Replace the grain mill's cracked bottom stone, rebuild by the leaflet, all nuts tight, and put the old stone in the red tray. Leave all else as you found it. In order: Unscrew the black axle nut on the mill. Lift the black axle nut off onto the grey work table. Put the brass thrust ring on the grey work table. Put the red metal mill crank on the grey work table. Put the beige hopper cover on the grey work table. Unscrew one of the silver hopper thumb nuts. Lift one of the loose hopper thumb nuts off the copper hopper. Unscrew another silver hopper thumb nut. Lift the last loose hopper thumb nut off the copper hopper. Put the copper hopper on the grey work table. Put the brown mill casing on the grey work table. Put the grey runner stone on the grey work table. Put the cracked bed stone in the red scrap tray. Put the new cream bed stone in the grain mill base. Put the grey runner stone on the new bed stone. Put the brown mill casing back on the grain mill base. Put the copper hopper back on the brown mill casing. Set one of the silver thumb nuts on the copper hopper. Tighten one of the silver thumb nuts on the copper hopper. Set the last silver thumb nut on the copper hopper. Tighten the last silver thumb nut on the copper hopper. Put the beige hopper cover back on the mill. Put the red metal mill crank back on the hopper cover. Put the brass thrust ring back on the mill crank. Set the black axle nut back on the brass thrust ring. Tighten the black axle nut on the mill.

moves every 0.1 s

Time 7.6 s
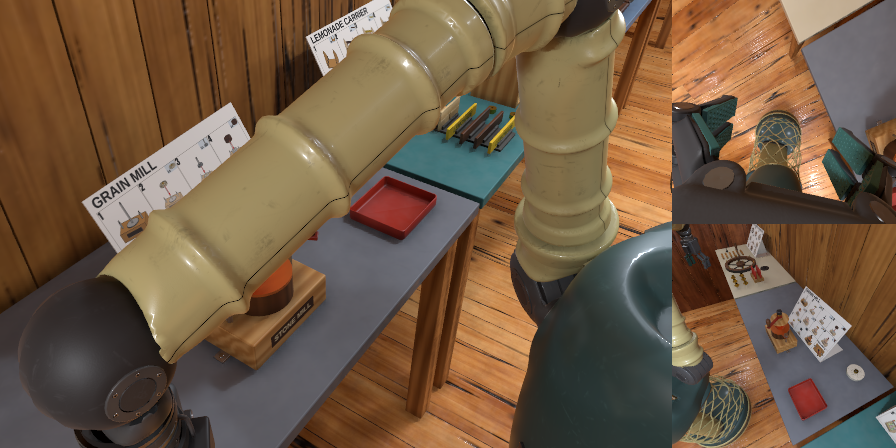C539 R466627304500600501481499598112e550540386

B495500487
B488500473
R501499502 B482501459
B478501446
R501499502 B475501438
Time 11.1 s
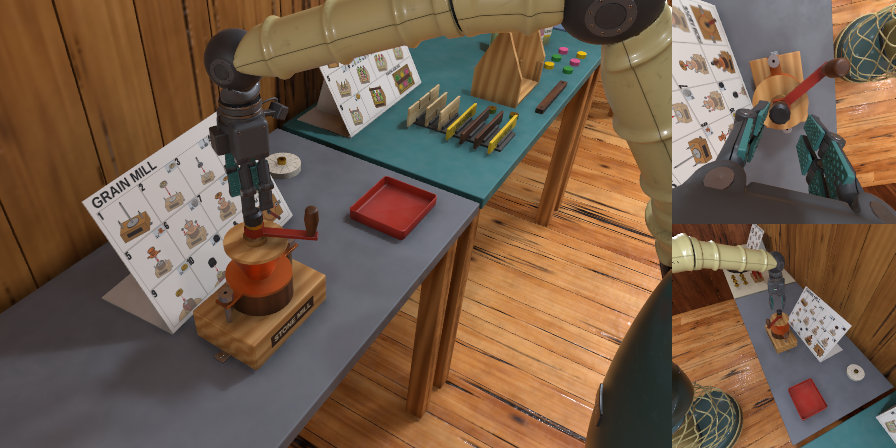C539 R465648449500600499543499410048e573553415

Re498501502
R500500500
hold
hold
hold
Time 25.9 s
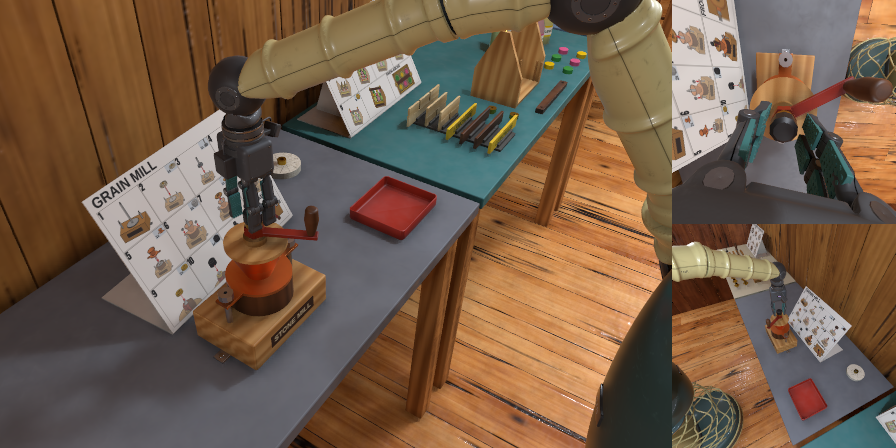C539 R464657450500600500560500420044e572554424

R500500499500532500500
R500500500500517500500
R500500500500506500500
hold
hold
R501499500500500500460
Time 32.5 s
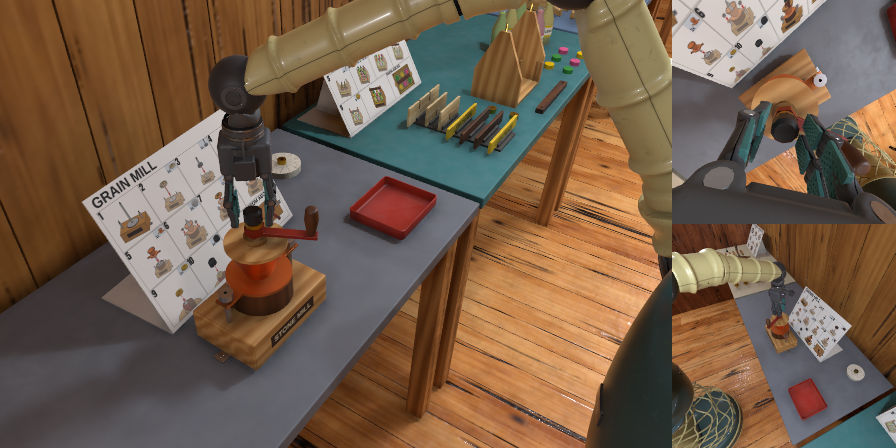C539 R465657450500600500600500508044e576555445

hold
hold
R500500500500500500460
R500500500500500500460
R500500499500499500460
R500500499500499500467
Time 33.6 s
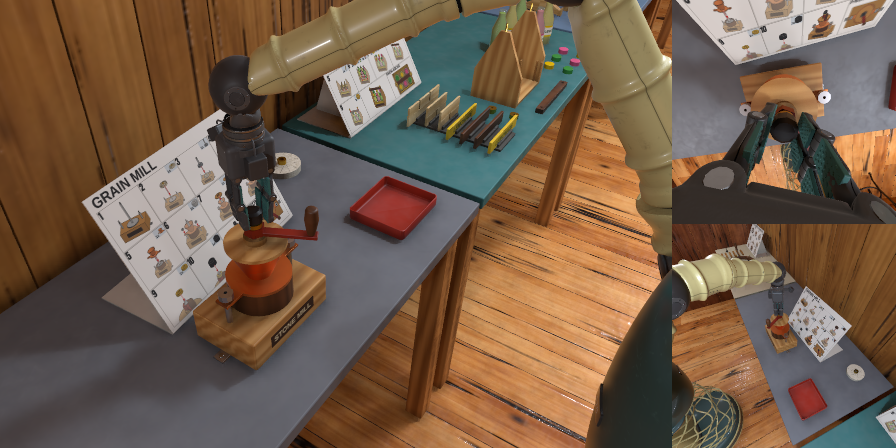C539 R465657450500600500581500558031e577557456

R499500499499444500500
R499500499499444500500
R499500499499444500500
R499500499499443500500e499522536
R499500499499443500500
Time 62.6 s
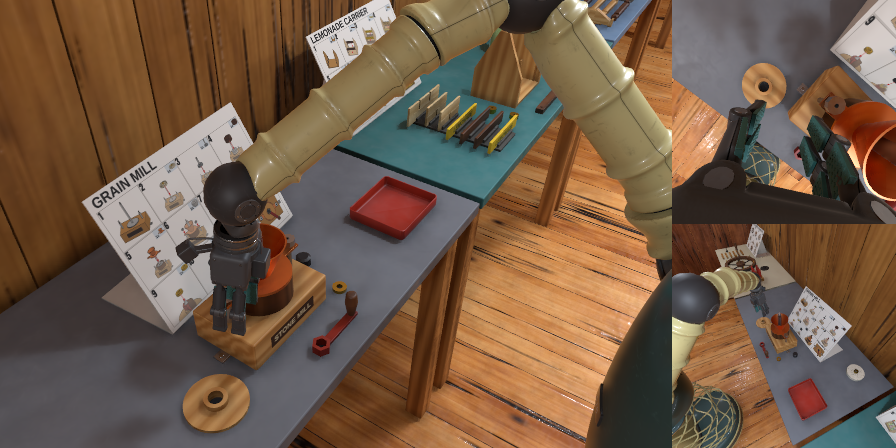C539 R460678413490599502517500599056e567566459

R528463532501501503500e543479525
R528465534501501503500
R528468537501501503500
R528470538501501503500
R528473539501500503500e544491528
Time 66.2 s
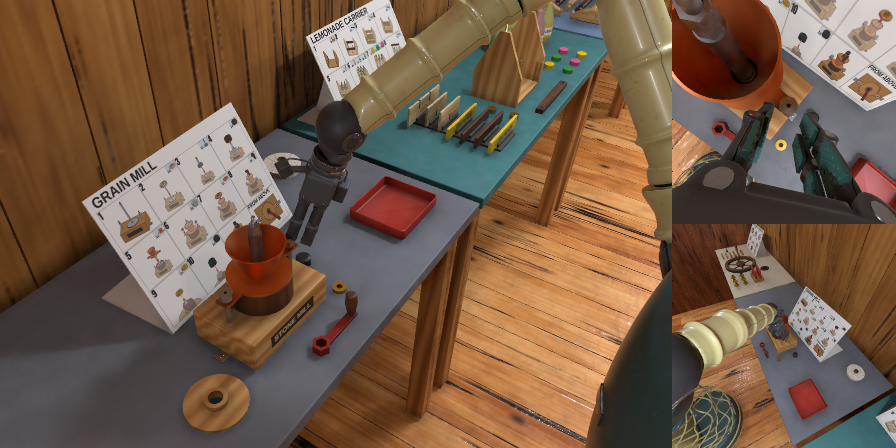C539 R485679467470595506520500598036e601562490

R497511501
R494521502500501500500
R493522502
R495515501e489506500
R499507500e496504502
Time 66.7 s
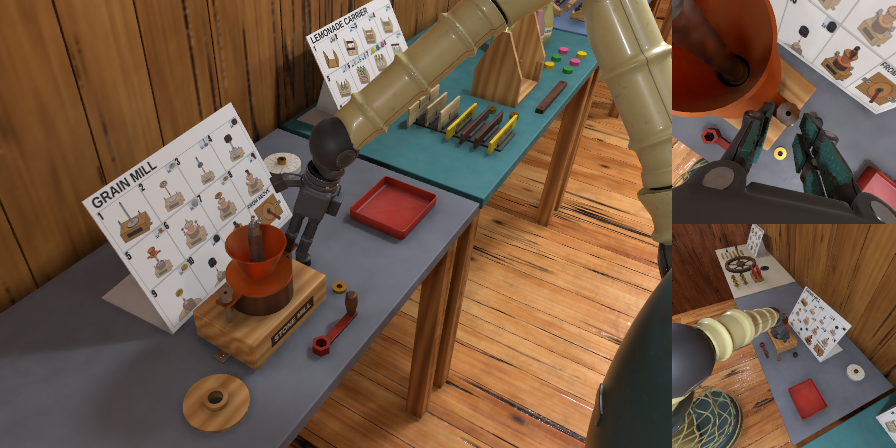C539 R482688468470595506521500598036e595564490

hold
hold
hold
R500499499500500500464
hold
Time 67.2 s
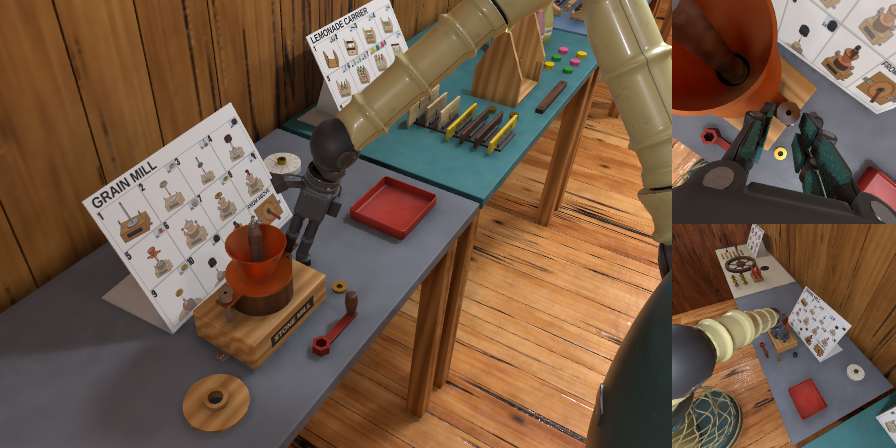C539 R483688468470595506520500598027e595565490

hold
R500500500
R500500502500491500500
R500500505500474500500
R500500508500462500500e518544559
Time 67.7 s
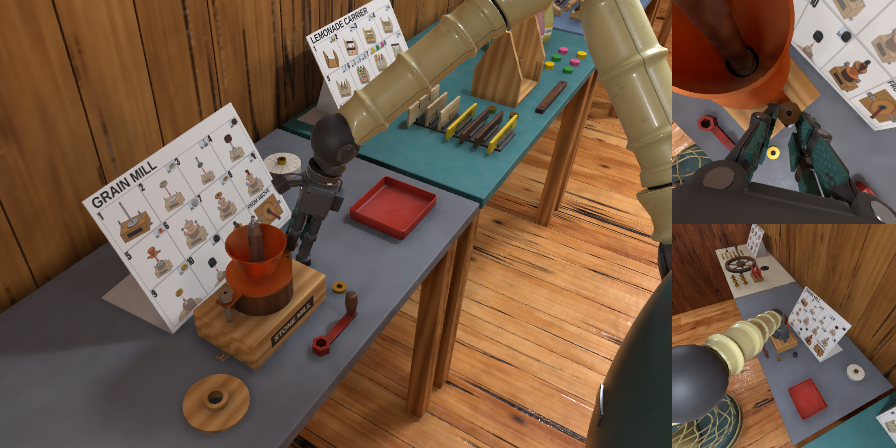C539 R483688469470595498495500600025e598570498

R499501508500459501500e516551559
R497501508500459501500e510552550
R496501507500459501500e504549540
R495501506500459501500e497545530
R495501506500458501500e492539521
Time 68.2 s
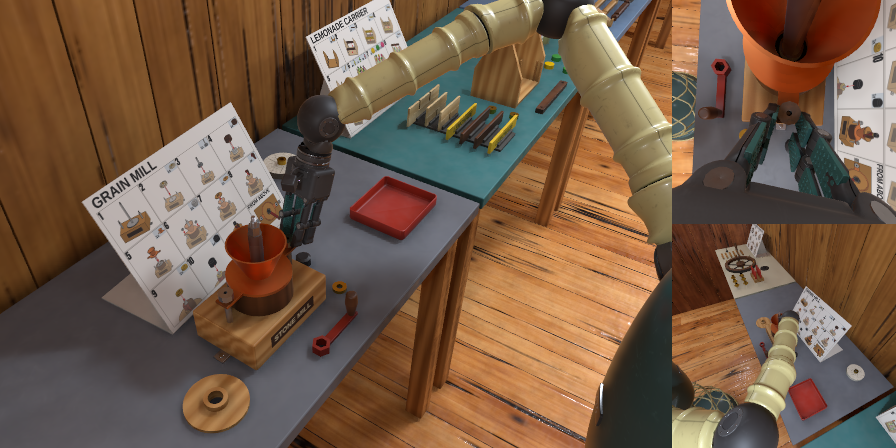C539 R481688473480595477426501567025e602596523

R494501505500457501500e486533513
R494501504500456501500e480529507
R493501503501455501500e475524501
R493501501501452501500e471521496
R493501500501449501500e466517490
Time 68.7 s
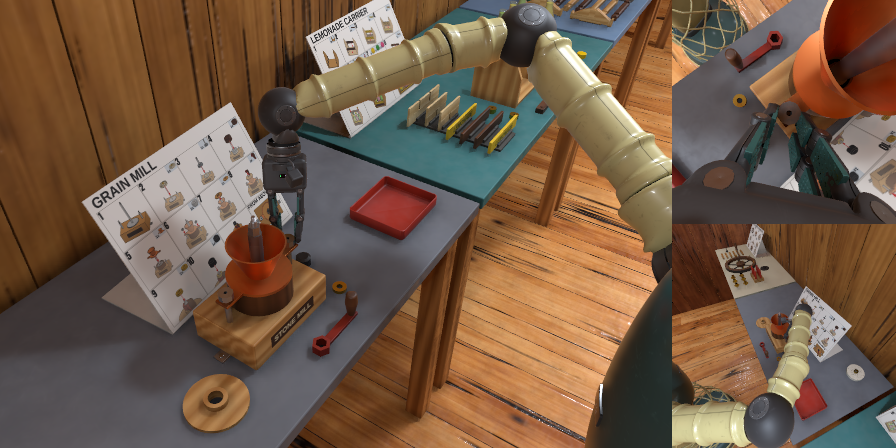C539 R476688474505595469401501487025e590611525

R494501499500454501500e471513489
R497501499500466501500e479509491
R500501500500479501500
R501501500500490501500
hold
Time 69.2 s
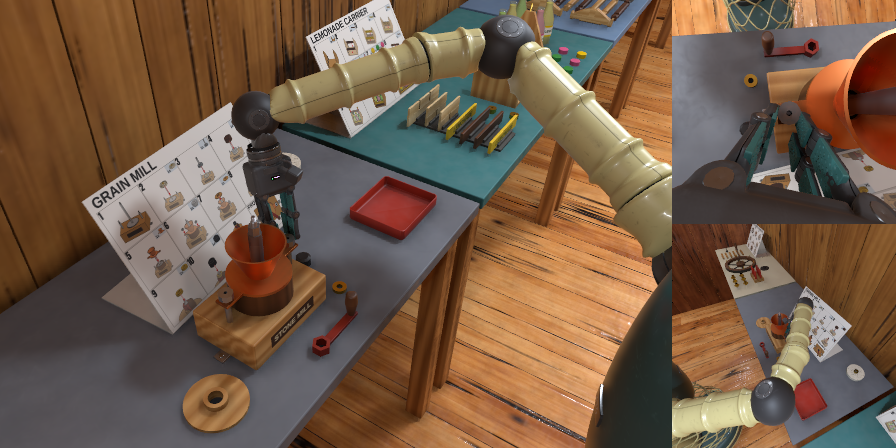C539 R474688473517595474416500446025e579615521

R503501501
hold
R505501502500510500514
R508501502500531500510
R510500502501546500500e533488514
R509498500501550500500e534485512
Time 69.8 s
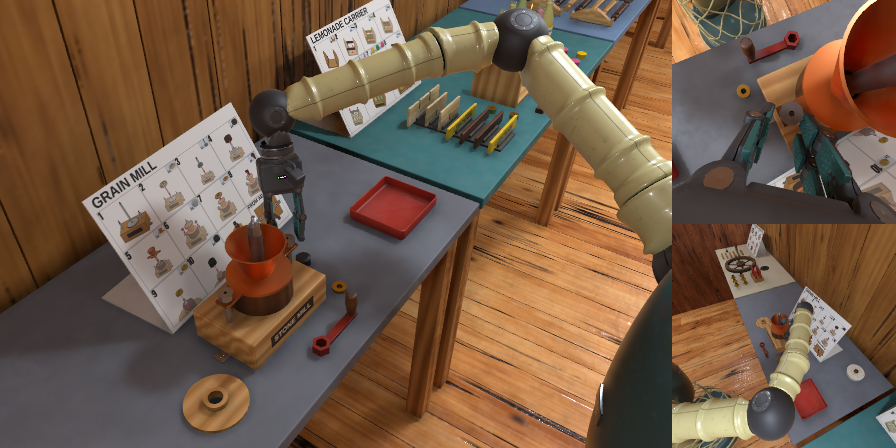C539 R476688474505595470401500484035e587612524

R508499498500549500500
R508499497500546500500
R508498496500544500500
R507498495500544500500e519470491
R505499493500543500500
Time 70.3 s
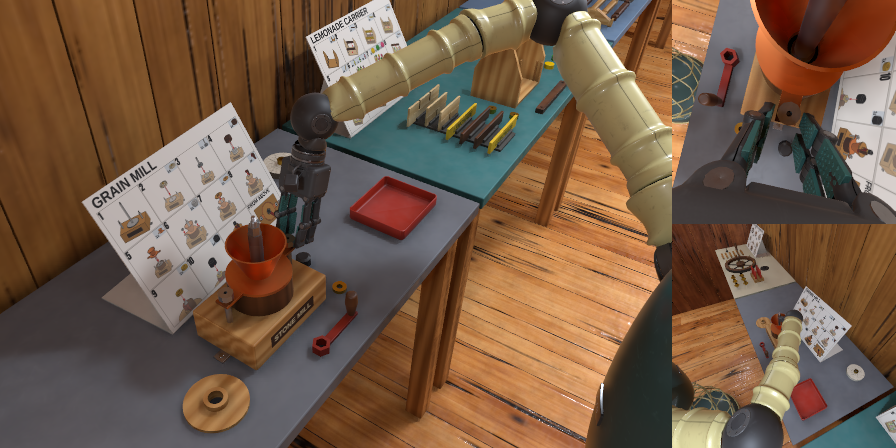C539 R481688473480595477424500565035e601599524

R504499493500541500500
R504499492500541500500e499455466
R503499491500541500500e493452457
R502499491501541499500e486450447
R500499493501536499500e484457447
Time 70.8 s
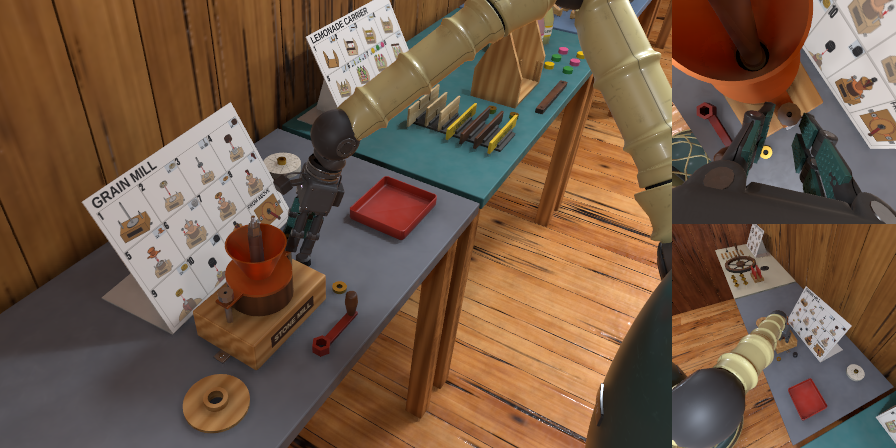C539 R482688469469595497492500600035e599574504

R500499494500528500500e485468454
R500499497500517500500e491481471
hold
hold
hold
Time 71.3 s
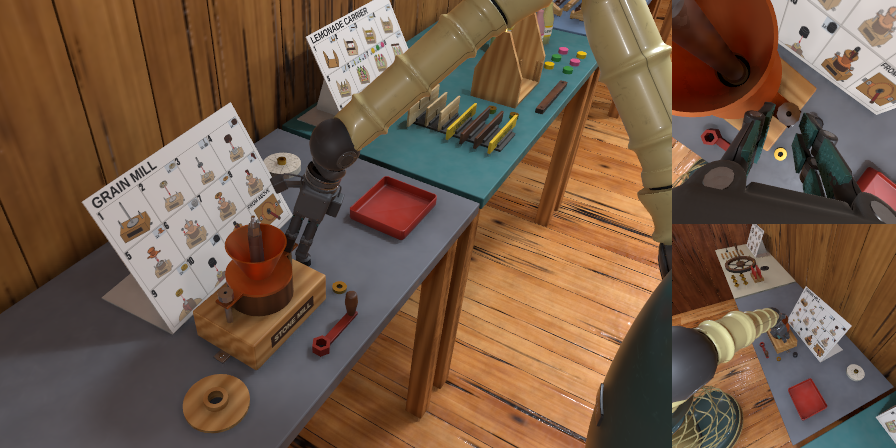C539 R482688468469595506520500598035e595565491

hold
hold
R500500499500500500465
hold
hold
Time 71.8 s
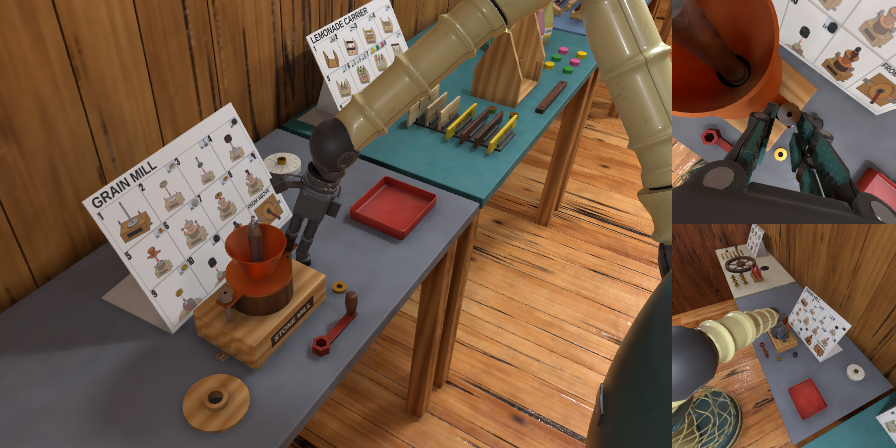C539 R482688468470595506520500598026e595565491

hold
R500500500500495500500
R500500503500479500500
R500500506500464500500
R499500507500458500500e517552561
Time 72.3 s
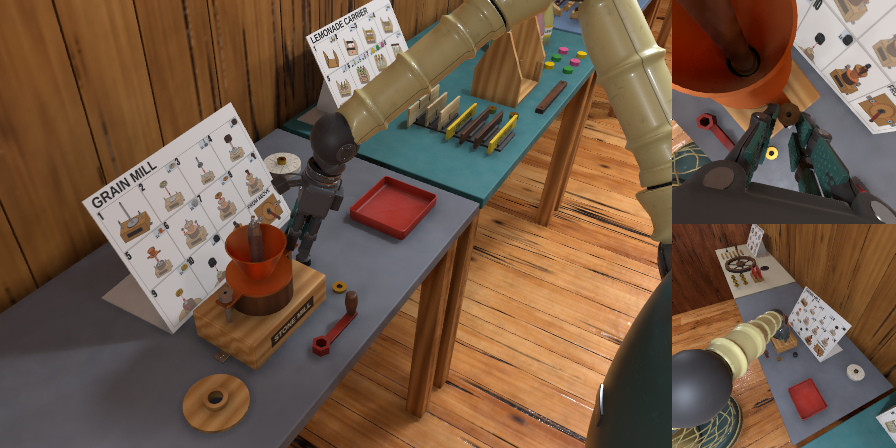C539 R482688469470595498492500600025e599574503

R498500507500458500500
R497500506499458501500
R495501505499458501500
R495501505500458501500e493542524
R494501505500458501500e487537517
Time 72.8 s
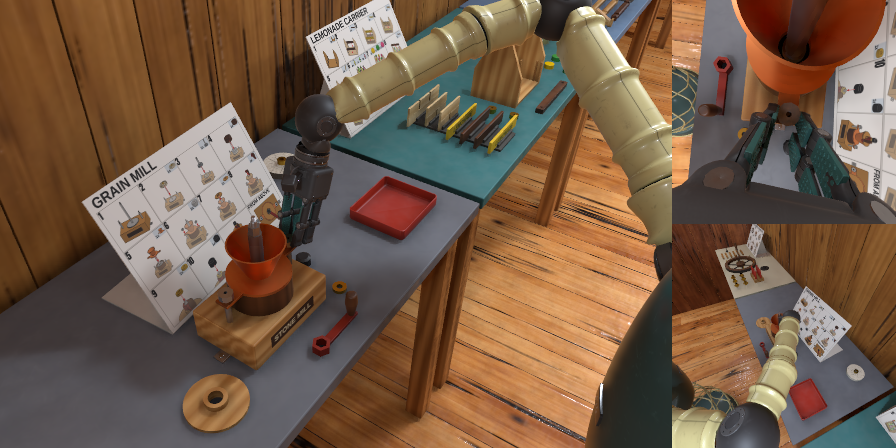C539 R480688472481595476423501563025e601599524

R494501504500456501500e481531509
R493501503500455501500e476525502
R492501502500453501500e473522497
R492501500500450501500e467519491
R493501499500452501500e469514489
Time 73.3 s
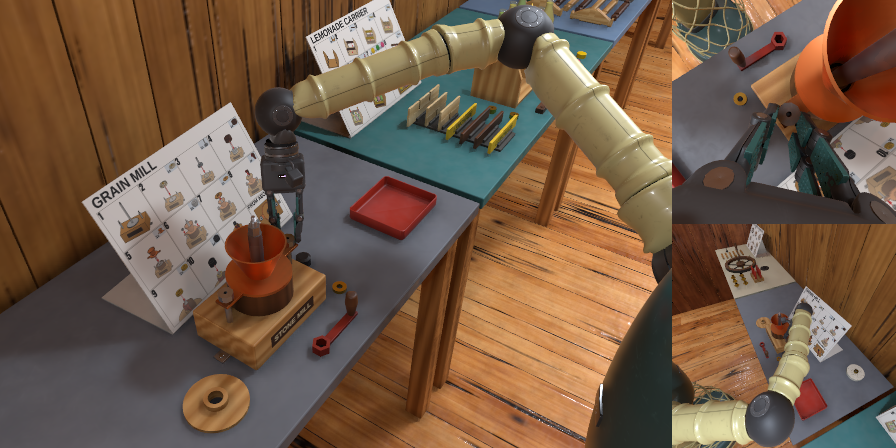C539 R476688473507595469402501481025e586613524

R495501499500463502500e476509490
R497501499500476502500e486506494
R499501500500489501500
hold
R501501501500499501500
hold
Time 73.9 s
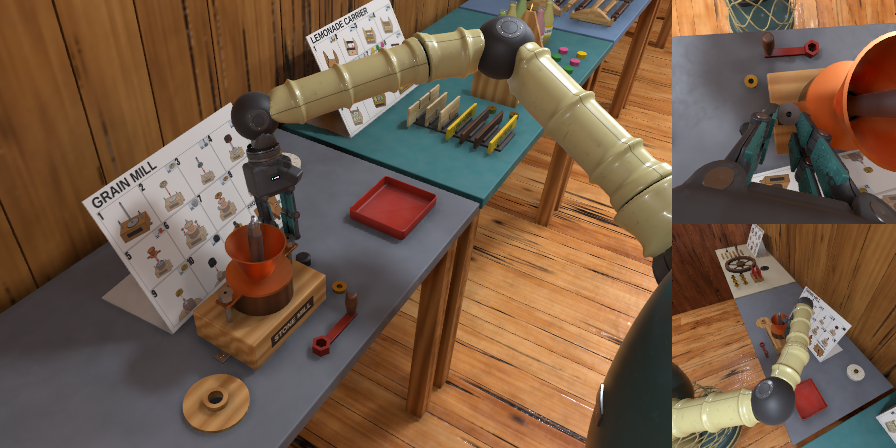C539 R474688473517595474416500446025e579615521

R503501501500508501515
R506501502500528501510
R508500503500544500500e532490514
R509498501500549500500e535486513
R509499499501549500500e534482509
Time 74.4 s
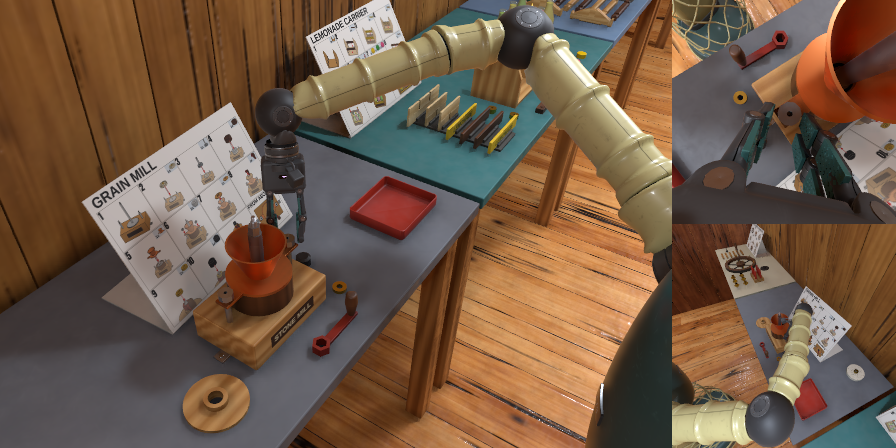C539 R477688474501595469400500498035e590611525

R508499497501547500500
R508498496500545500500
R507498495500544501500
R506499494500543500500e514466486
R505499493500542500500e507463479
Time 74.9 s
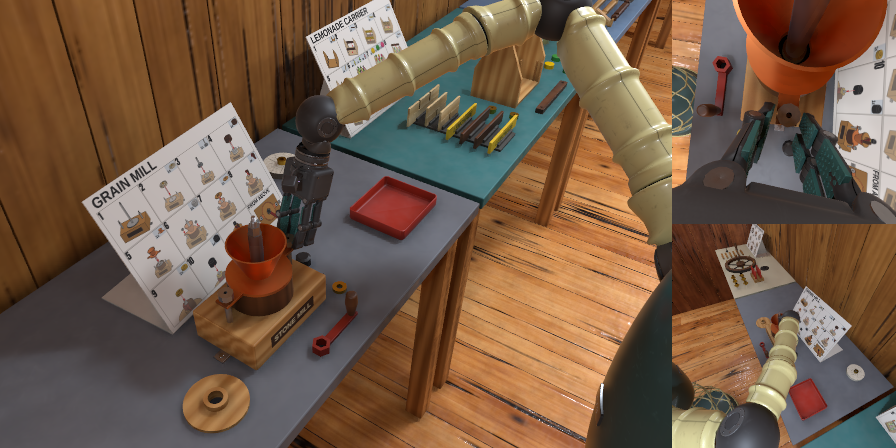C539 R481688472477595479433500574035e602596522

R504499493500541500500e500457469
R503499492500541500500e494452459
R501498491500541499500e487450449
R500499492500537499500e484455447
R500499493501530500500e485466453
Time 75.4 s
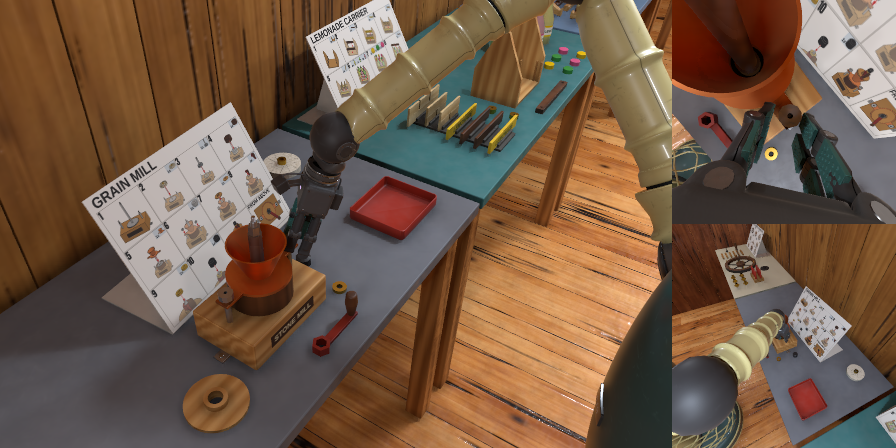C539 R482688468469595500502501600035e598571500

R500499497501520500500e490479467
hold
hold
hold
R500500499500500500500
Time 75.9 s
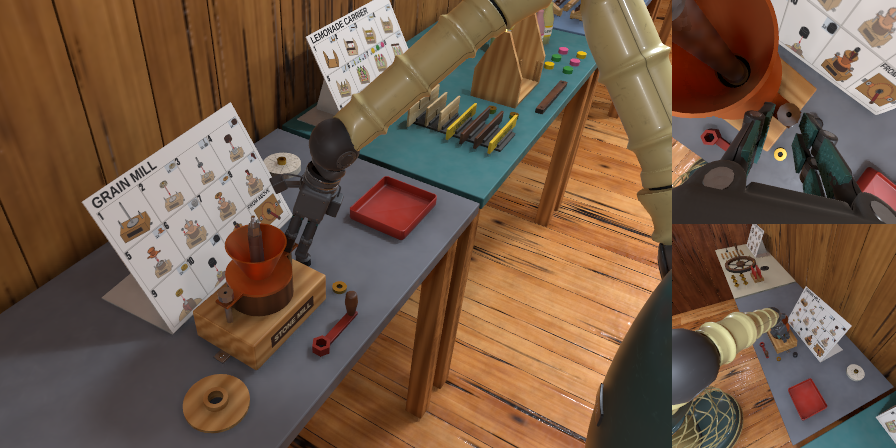C539 R482688468470595506520500598035e595566492

hold
hold
R500500499500500500465
hold
hold
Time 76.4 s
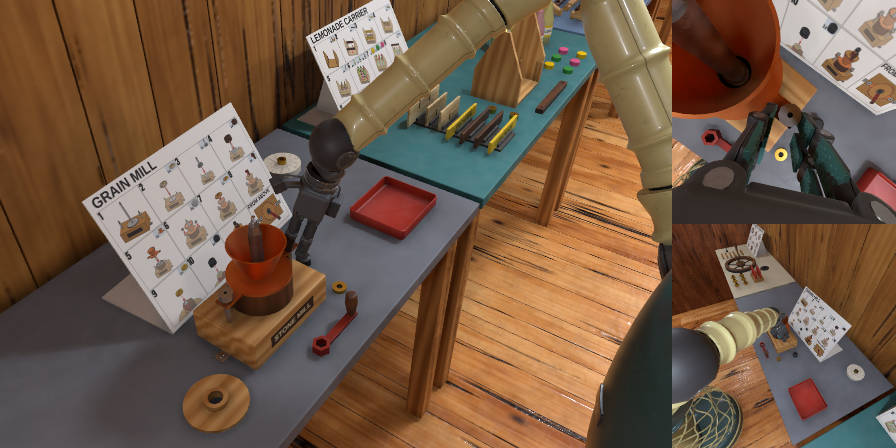C539 R482688468470595507521500598025e595566491

hold
hold
hold
R500500499500490500500
R500500503500473500500
R500500505499460500500
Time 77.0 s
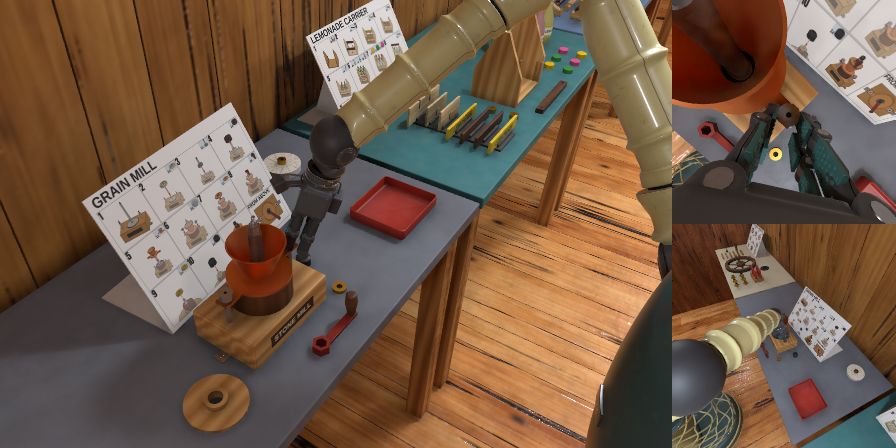C539 R482688468469595501503499600025e598571499

R499500506499457500500e515553560
R498500505500458500500e509553550
R496501505500459501500
R495501504499458501500
R495501505499458501500
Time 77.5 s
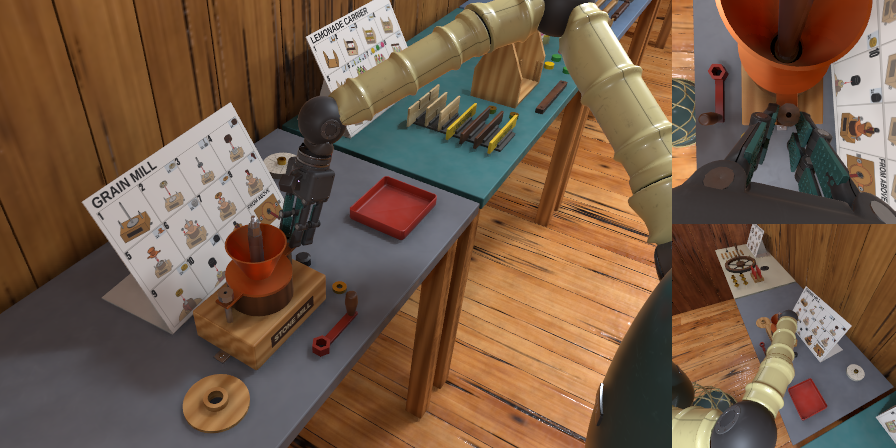C539 R481688472479595478430501572025e601597523

R494501504500457501500e486534513
R493501503500456501500e480530507
R493501502500455501500e475525501
R492501501500453501500e471520495
R492501499500451502500e468517491
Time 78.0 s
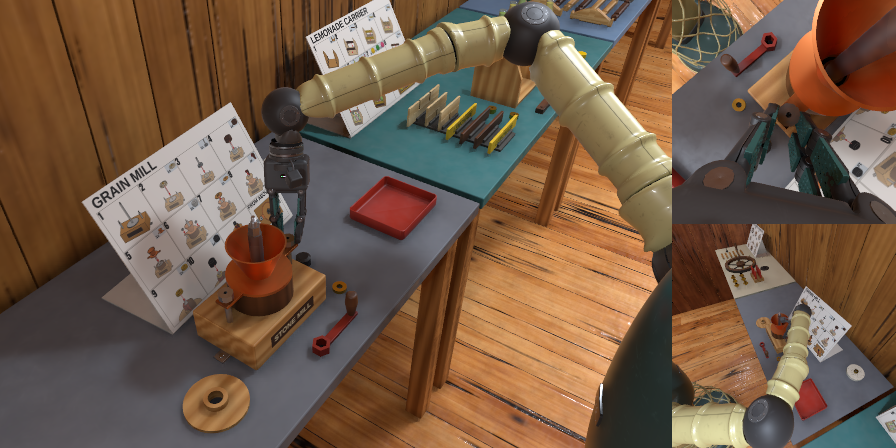C539 R477687473503595469400501495025e589612525

R493501499500456502500e471512489
R495501498500467502500e478509491
R497501498500479501500e488507495
hold
R500501500500498501500
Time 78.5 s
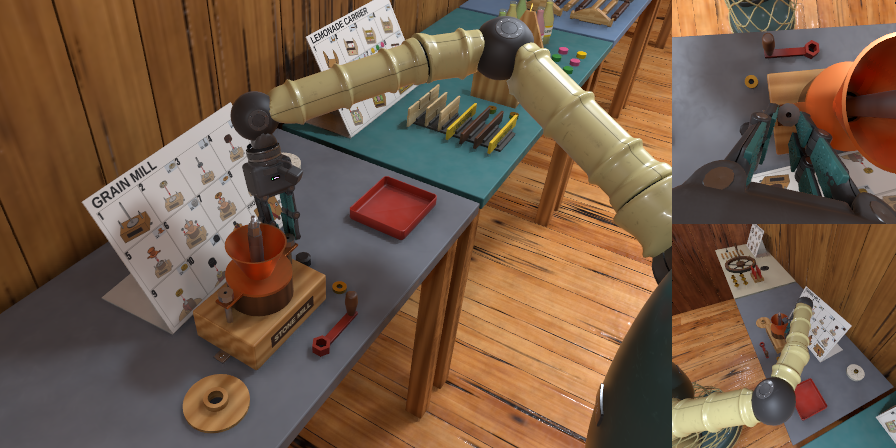C539 R474687472518595474416501445025e579616521

hold
hold
R504501502500522501515
R508501502500544501510
R510500501500550501500e537487515
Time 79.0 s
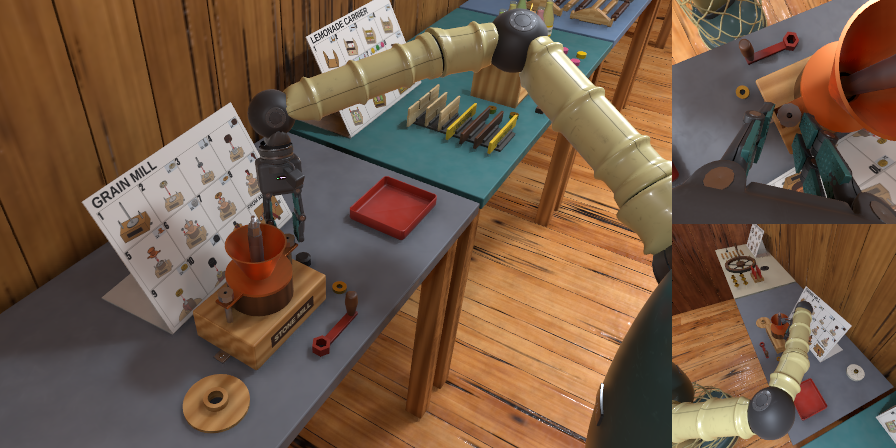C539 R476688473505595470401500484035e585613524

R509498500500549500500e534484511
R508499498500548500500e530480505
R508499496500546500500e526475499
R507499495500545500500e521471494
R506498495500543500500e515467488
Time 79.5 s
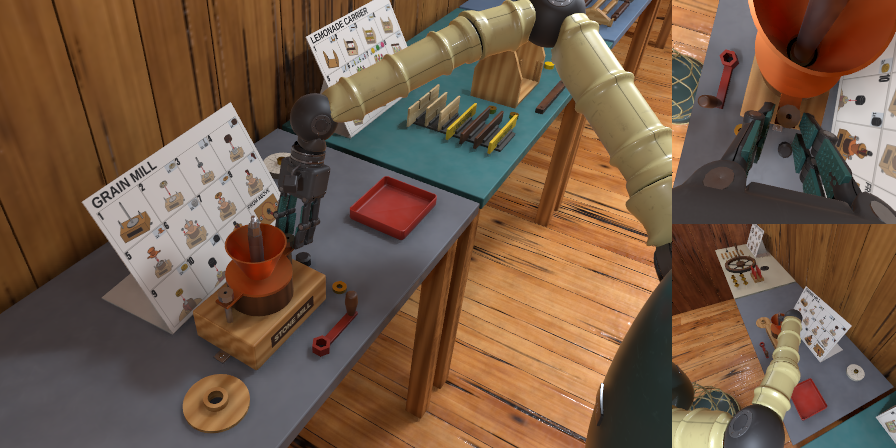C539 R480688472480595477425500566035e600601525

R506499494500542500500e509462480
R505499493500541500500e503457471
R502498491500541500500e495453462
R501498491500541499500e489451453
R501499492500539499500e485453447
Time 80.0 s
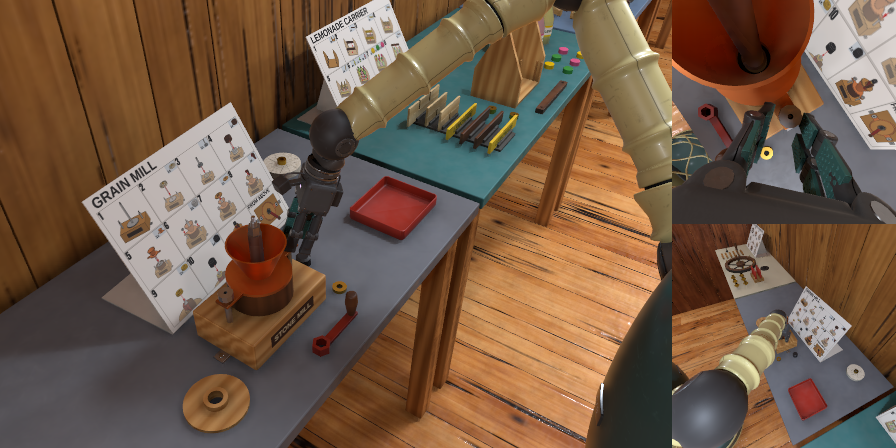C539 R482688468469595497492501600035e600578508

R501499493501532499500e485463451
R500499495501523500500e488475463
R500500498500512500500e493488480
R500500500
hold
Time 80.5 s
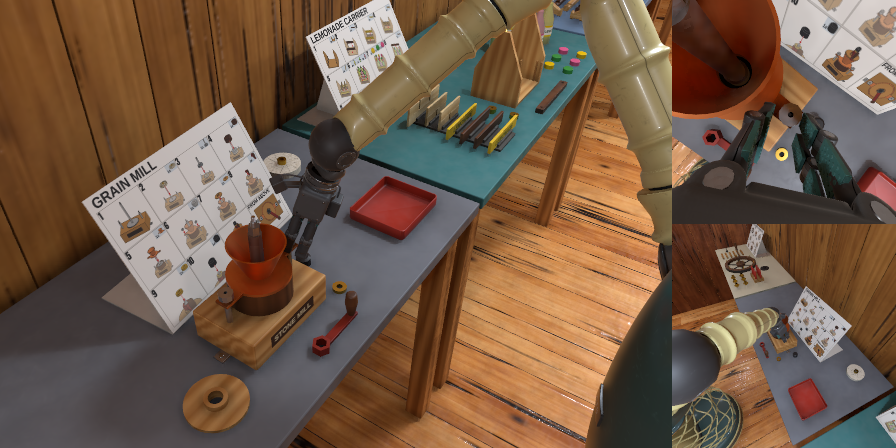C539 R482688467470595506521500598035e595566492

hold
hold
hold
R500500499
hold
hold
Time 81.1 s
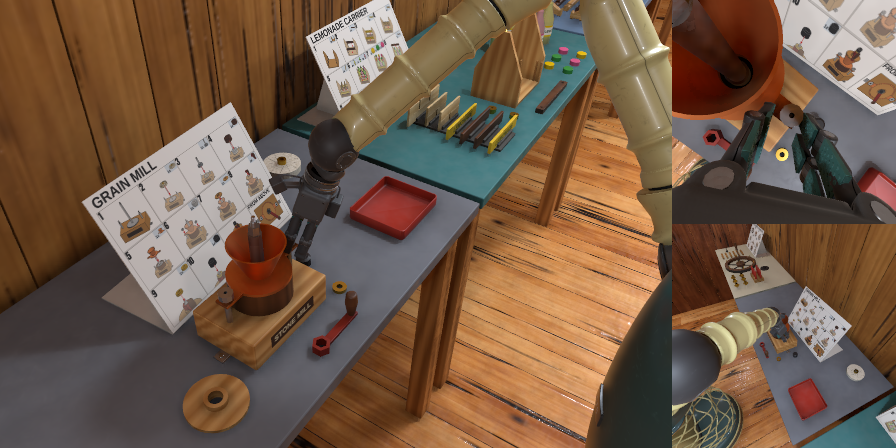C539 R482688467470595506520500598035e595566492

hold
R500500499500500500465
R500500500
hold
hold
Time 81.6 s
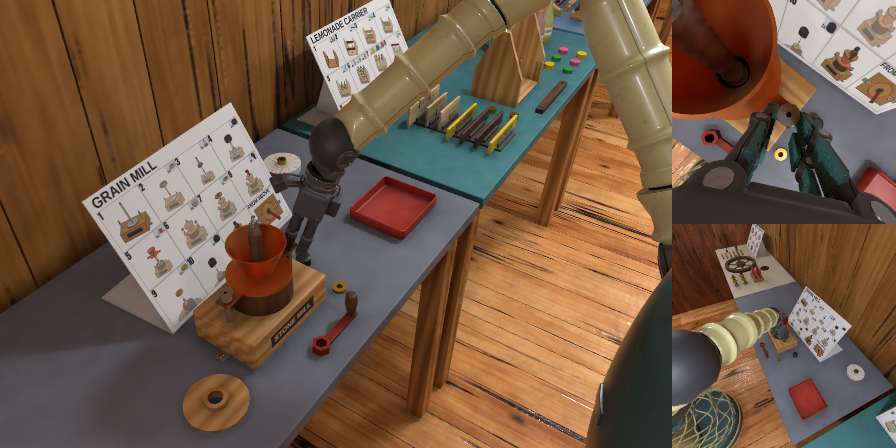C539 R482688468470595506521500598026e595566492

R500500497500499500500
R500500499500486500500
R500500502500469500500e514534549
R499500505500459500500
R498500505500457500500
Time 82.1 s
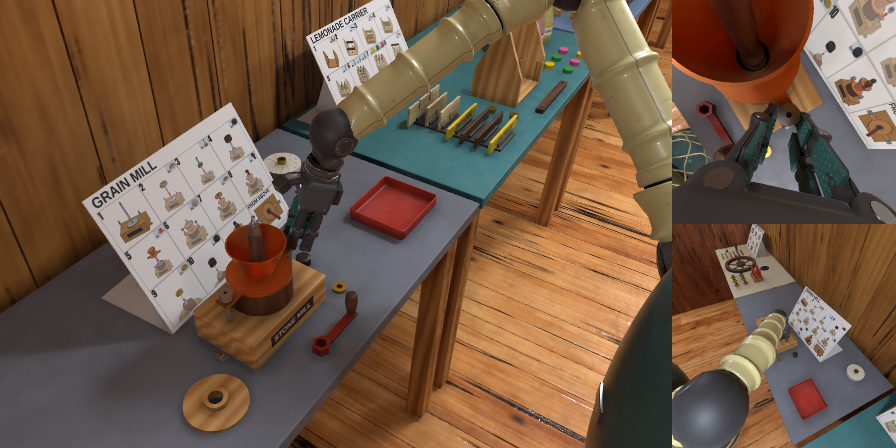C539 R482688470471595493475500597025e600578508

R497500504499458501500e508553546
R496500504499458501500e502551538
R494501503499458501500e495545527
R494501503499458501500e489538518
R493501503500457501500e484533511
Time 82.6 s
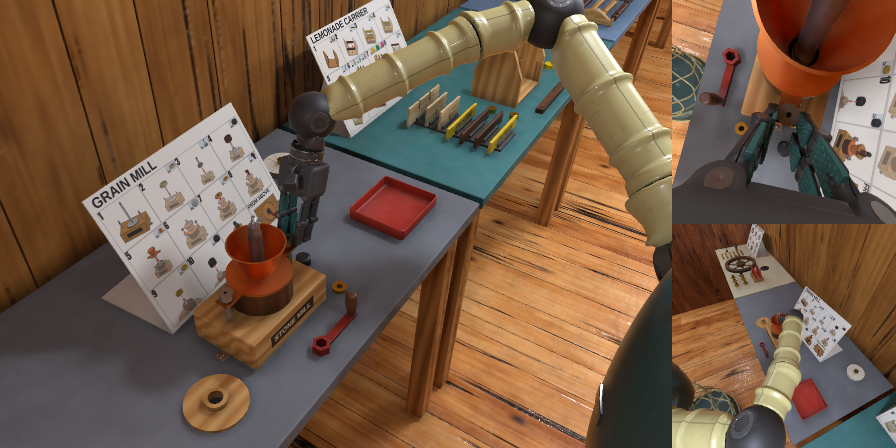C539 R479687473485595473414501550025e600602525

R492501502500455501500e478528505
R492501501500454501500e473523499
R491501499500453501500e470519494
R491501498500451501500e467517490
R493501497500458501500
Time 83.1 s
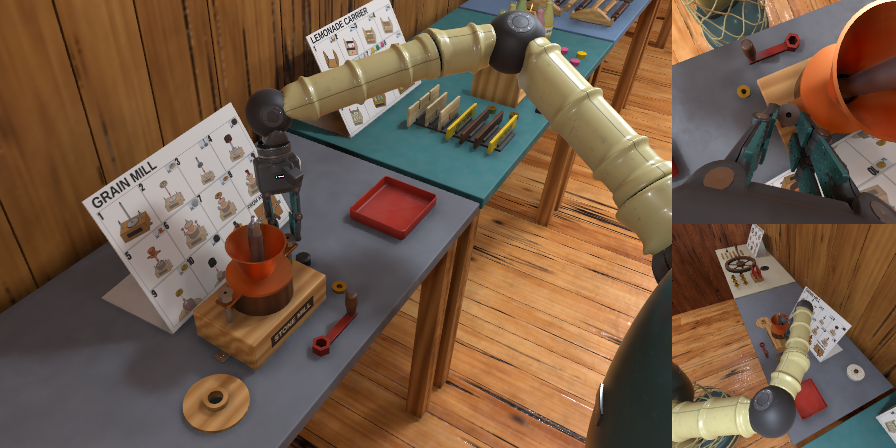C539 R475687473512595471406501465025e584614524

R495501497499470501500
R497501498499483501500
R499501499499493501500
hold
hold
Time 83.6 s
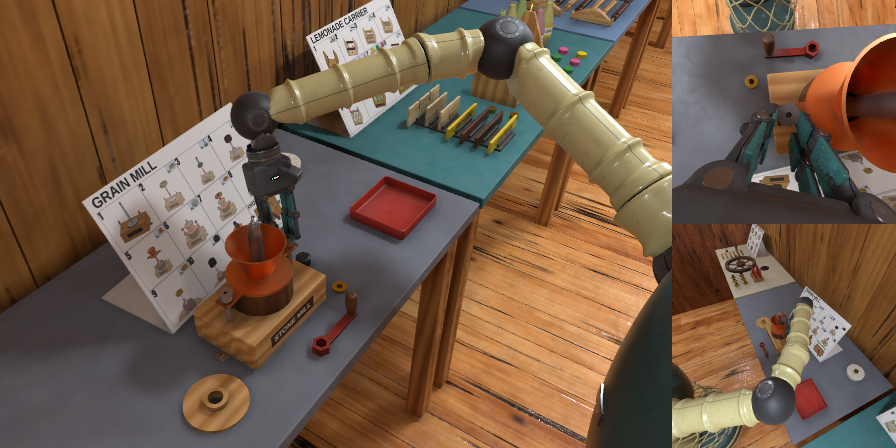C539 R474687472518595474416501445025e578615521

R503501501500522501515
R507501502500544501510e532491515
R509500501500551501500e538489516
R509499499500549500500e535484511
R509498497500547500500e531479505
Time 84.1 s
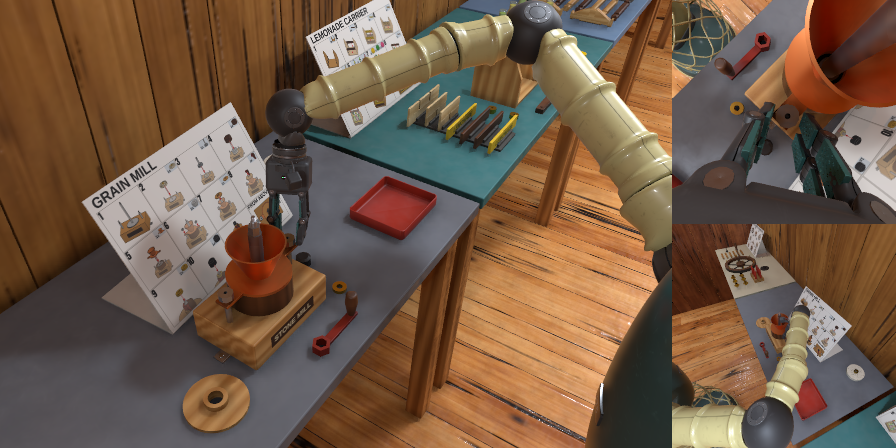C539 R478688473494595470402500520035e592610526

R508498496500546500500e526476500
R507499496500545500500e521472495
R507499496500543500500e516467488
R506499494500542500500e510462481
R505499492500541500500e502458472
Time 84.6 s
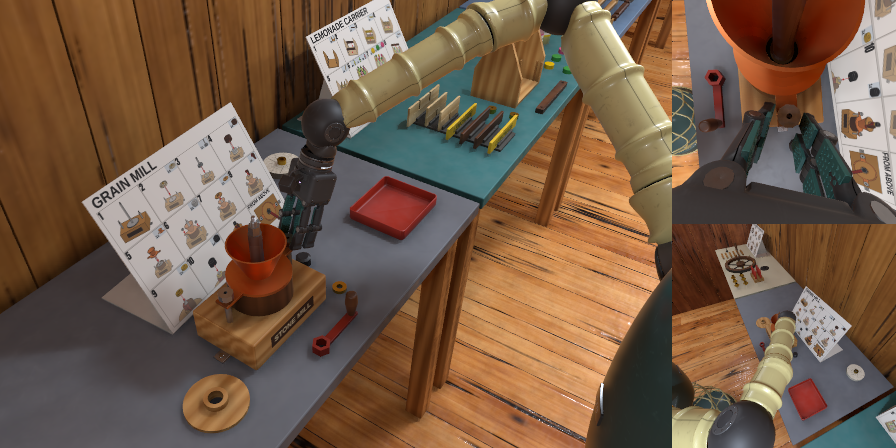C539 R481688471473595484449500586035e602594522

R502499491500541499500e495453462
R501499491500541499500e489451453
R501498492501539500500e486453449
R501499493501532500500
R500499495500523499500
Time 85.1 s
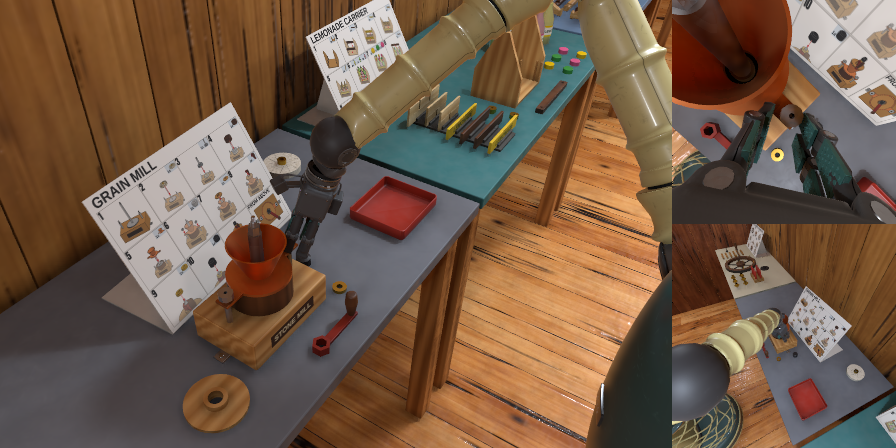C539 R482688467469595504514500599035e597570498

R500500498500512499500
R500500499
hold
hold
R500500500500500500465
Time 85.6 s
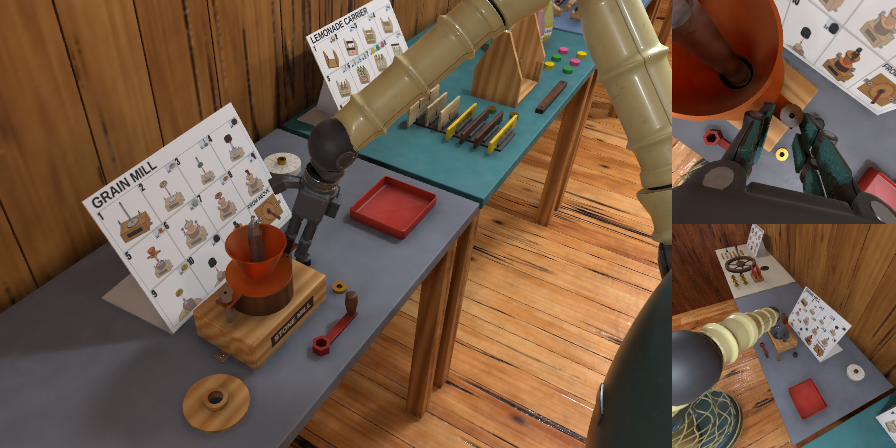C539 R482688467470595506521500598035e595567493

hold
hold
R500500497500499500500
R500500498500494500500
R500500500500479500500
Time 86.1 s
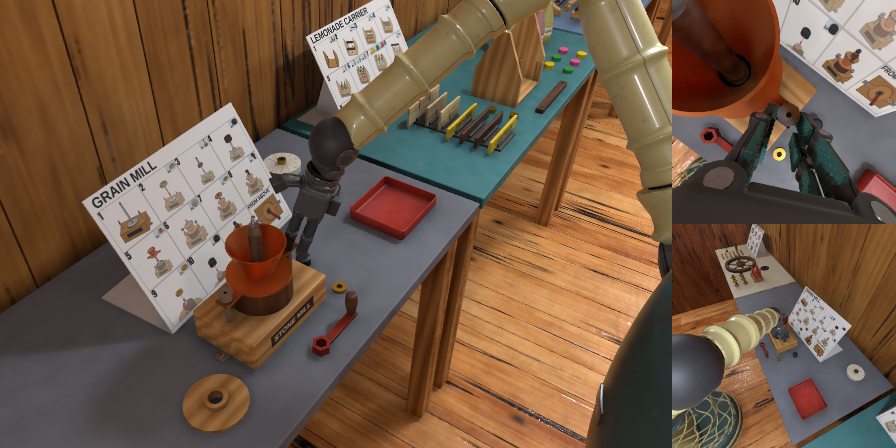C539 R482688468470595505514500599026e596567494

R500500503500464500500e517541554
R499500505499458501500
R497500505499458501500
R496500504500458501500e504549540
R495500503500458501500e498546531
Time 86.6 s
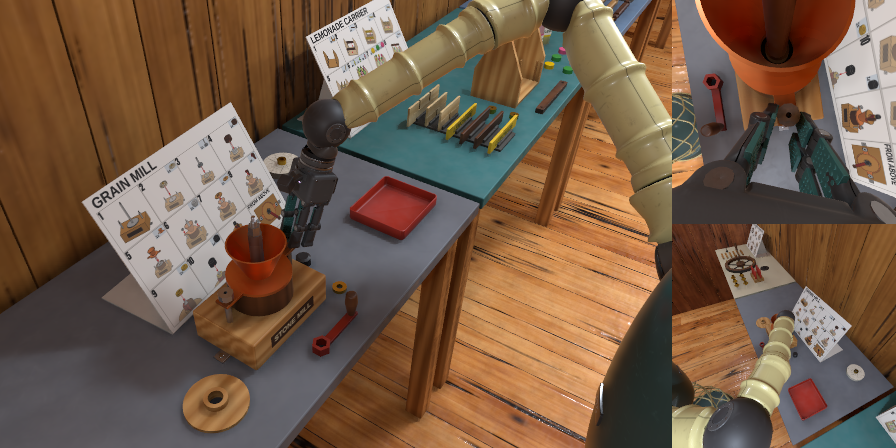C539 R481687471476595482441501581026e602591520

R494500504500458501500e492541522
R494500503500457501500e486535514
R493500502500456501500e481529507
R492500502500455501500e476524501
R492500500500453502500e473521497
